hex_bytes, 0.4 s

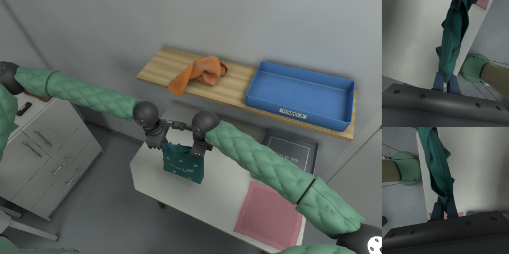R -25 791 466, -15 99 4, 27 0 96, 8. L -155 791 501, 18 98 -5, -27 0 -96, 8. Base. Camera 1072, -5 79 61, 100 7 0

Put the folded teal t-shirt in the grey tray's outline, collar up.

81B8007FE800800800F2A7E47FF7F7800800800F538007347E5
